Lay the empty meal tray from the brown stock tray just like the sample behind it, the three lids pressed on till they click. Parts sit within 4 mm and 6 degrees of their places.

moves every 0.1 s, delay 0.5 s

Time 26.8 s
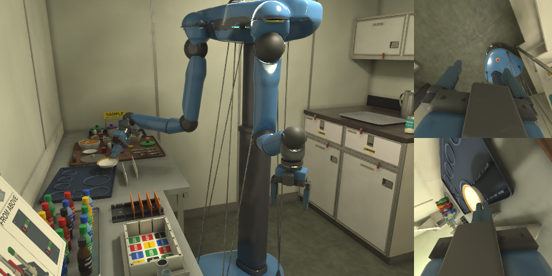C516 R382628618478570432521572566003e474588644 L566626489500600500412500548094e557589565

R497503451499479500500
R498503455499481500500
R498502463499484500500
R498502472499488500500
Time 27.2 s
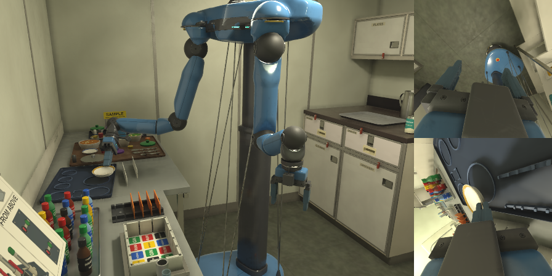C516 R381630595503569427498573569003e460585640 L566626489500600500412500548094e557589565

R499501481499492500500
R499500487500494500500
R500499493500496500500
R500499497
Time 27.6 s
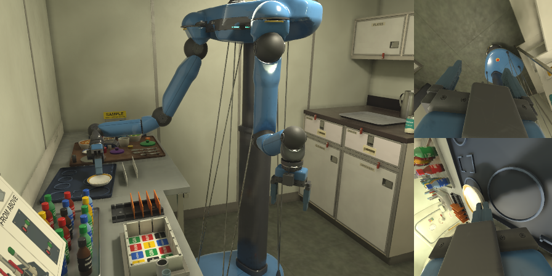C516 R380632573526568431477574564003e442577631 L566626489500600500412500548094e557589565

hold
hold
hold
R501506501
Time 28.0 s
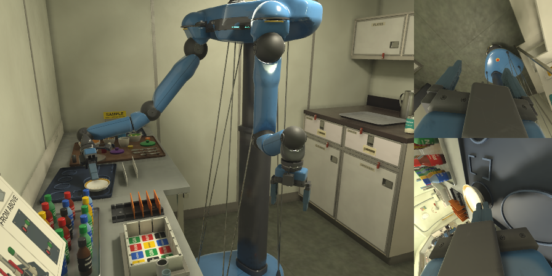C516 R379632564535567435469574559003e431568624 L566626489500600500412500548094e557589565

R501513501
R500513500
R500510500
R501507501
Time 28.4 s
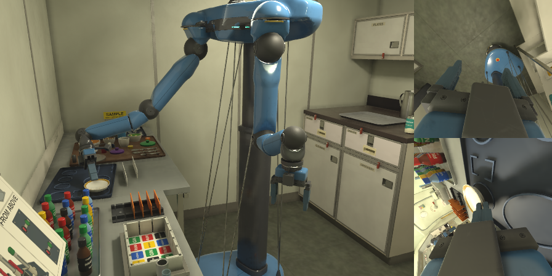C516 R379632563536567436467574559003e430567624 L566626489500600500412500548094e557589565

R500503500500500500510
R500501500500500500509
hold
hold
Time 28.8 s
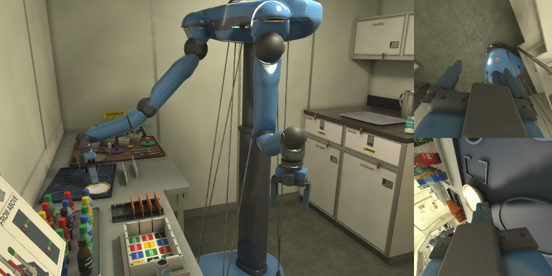C516 R379637563537567435467574559003e428565623 L566626489500600500412500548094e557589565

hold
hold
hold
hold
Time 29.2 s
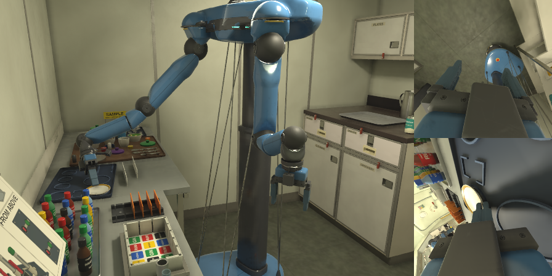C516 R379639563537567435467575558010e426564622 L566626489500600500412500548094e557589565

R497494507
R492488516501500501500
R487484532503502502500
R484483546506505503500
R484489557509507504500
R484495562511509505500
R484497564512510505500
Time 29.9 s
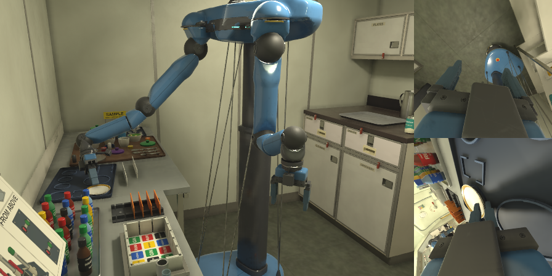C516 R379638564537567435467574558012e427564623 L566626489500600500412500548094e557589565

R484498565512509505533
R484498565512509504500
R484498565513509504500
R484497566514510503500
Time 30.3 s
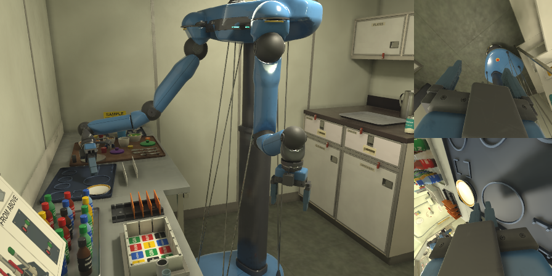C516 R373632582529574439468567567012e432571632 L566626489500600500412500548094e557589565

R484497566514510503500
R485497566513509503500
R485497566513509502500
R484496566514509502500
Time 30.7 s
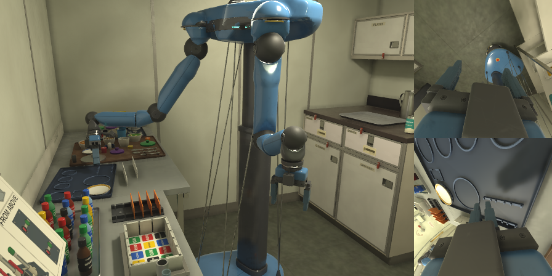C516 R366630611515585450475552582015e437574641 L566626489500600500412500548094e557589565

R485496564514509501500
R487496559512509501500
R488497552511508500500
R490497544510506500500
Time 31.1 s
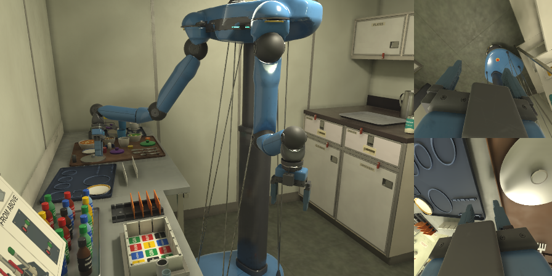C516 R360629640505594466486534593045e436574648 L566626489500600500412500548094e557589565

R492497536508505500500
R494498528506504500500
R495498521505503500500
R497499515504502500500
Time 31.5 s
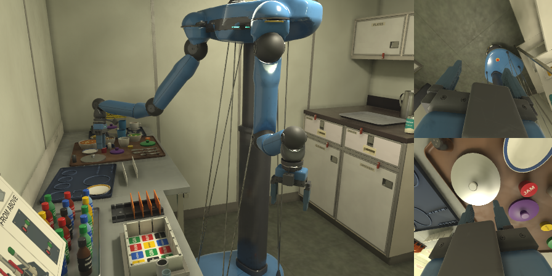C516 R354627667500599484499516599045e431569656 L566626489500600500412500548094e557589565

R498499510
R499499506501501500500
hold
R500500501
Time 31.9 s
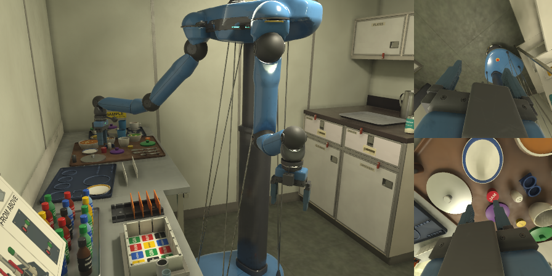C516 R350626684500600496507504600045e426564661 L566626489500600500412500548094e557589565

hold
hold
hold
R500505499
